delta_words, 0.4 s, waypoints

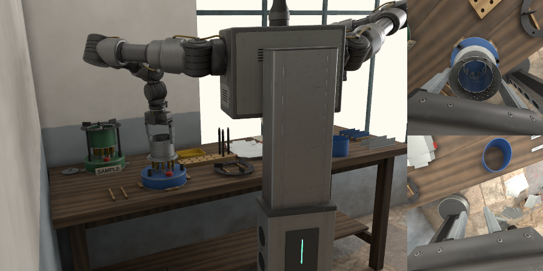R 574 258 1617, 1 100 0, 96 -1 29, 38. L -193 388 1464, 4 100 8, 88 1 -48, 104. Base. Camera 582, -1 25 97, 100 3 0

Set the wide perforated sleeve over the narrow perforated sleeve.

R right 0 L right 1 down 5 away 2 tipnear 2 tipleft 2 close 10
